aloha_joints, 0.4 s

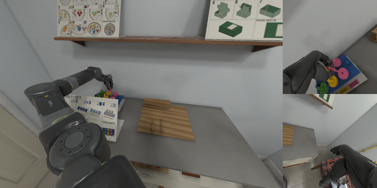R joints 126 49 -63 103 96 -116 55, 349 -233 588, 0 0 -100, 100 0 0, 96, tips 15 -12 123, 21 106 124, 4 106 125, -13 107 122, -28 104 102. L joints 91 105 -94 71 89 -49 2, 280 785 216, 1 2 -100, -82 -58 -2, 6, tips 14 -36 125, 24 -57 125, 6 -58 125, -10 -41 64, -21 -40 58. Torso joints 388. Base. Head 50 35. Camera 45 70 657, 52 63 -58, 77 -64 0
[1.582, 1.828, -1.642, 1.237, 1.550, -0.849, 0.031, 0.06, 0.014, -0.036, 0.125, 0.024, -0.057, 0.125, 0.006, -0.058, 0.125, -0.010, -0.041, 0.064, -0.021, -0.040, 0.058, 2.208, 0.862, -1.105, 1.789, 1.676, -2.017, 0.953, 1.00, 0.015, -0.012, 0.123, 0.021, 0.106, 0.124, 0.004, 0.106, 0.125, -0.013, 0.107, 0.122, -0.028, 0.104, 0.102, 0.388, 0.000, 0.000, 0.000, 0.880, 0.619]

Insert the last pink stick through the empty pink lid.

[1.571, 1.826, -1.685, 1.236, 1.572, -0.798, 0.032, 0.00, 0.015, -0.040, 0.124, 0.023, -0.054, 0.125, 0.006, -0.057, 0.125, -0.010, -0.041, 0.064, -0.021, -0.039, 0.057, 2.208, 0.863, -1.105, 1.789, 1.676, -2.017, 0.953, 1.00, 0.015, -0.012, 0.123, 0.021, 0.106, 0.124, 0.004, 0.106, 0.125, -0.013, 0.107, 0.122, -0.028, 0.104, 0.102, 0.388, 0.000, 0.000, 0.000, 0.879, 0.619]
